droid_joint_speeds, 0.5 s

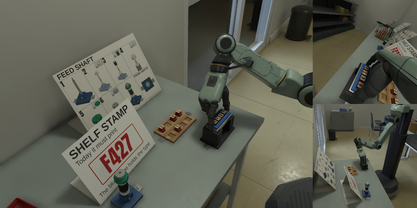R joints 9 26 91 42 -112 -54, 593 53 92, -19 8 -98, 39 92 0, 67, tips 22 -2 149, 20 114 150, 8 54 76, -14 52 68. Torso joints 623. Camera 584 774 749, 25 -73 -64, -96 -27 -7

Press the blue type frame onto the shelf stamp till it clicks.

[0.01, 0.01, 0.05, 0.05, -0.03, 0.02, 0.55, 0.000, 0.000, 0.000, 0.000, 0.000, 0.000, 0.000, 0.000, 0.000, 0.000, 0.000, 0.000, 0.000]
